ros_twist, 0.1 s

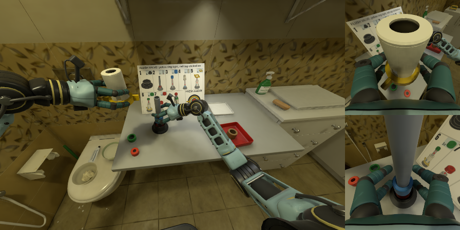R 595 -33 928, 47 76 -44, 85 -52 1, 38, tips 19 -27 131, 19 27 131, -19 29 131, -19 -28 131. L 505 93 1118, 52 -75 -41, -82 -58 2, 43, tips 19 31 131, 19 -28 131, -19 -43 131, -19 44 131. Base. Head -11 41. Camera 136 -16 1322, 73 -15 -66, -20 -98 0

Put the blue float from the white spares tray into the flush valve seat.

right_twist: {linear: {x: -0.002, y: 0.000, z: -0.054}, angular: {x: 0.00, y: 0.00, z: 0.00}}
right_gripper: {position: 0.038}
right_thumb: {thumb_x: 0.000, thumb_y: 0.000, thumb_z: 0.000}
right_index: {index_x: 0.000, index_y: 0.000, index_z: 0.000}
right_middle: {middle_x: 0.000, middle_y: 0.000, middle_z: 0.000}
right_ring: {ring_x: 0.000, ring_y: 0.000, ring_z: 0.000}
left_twist: {linear: {x: 0.000, y: 0.000, z: 0.000}, angular: {x: 0.00, y: 0.00, z: 0.00}}
left_gripper: {position: 0.028}
left_thumb: {thumb_x: 0.000, thumb_y: 0.000, thumb_z: 0.000}
left_index: {index_x: 0.000, index_y: 0.000, index_z: 0.000}
left_middle: {middle_x: 0.000, middle_y: 0.000, middle_z: 0.000}
left_ring: {ring_x: 0.000, ring_y: 0.000, ring_z: 0.000}
cmd_vel: {linear: {x: 0.000, y: 0.000}, angular: {z: 0.00}}
head: {pan: 0.00, tilt: 0.00}
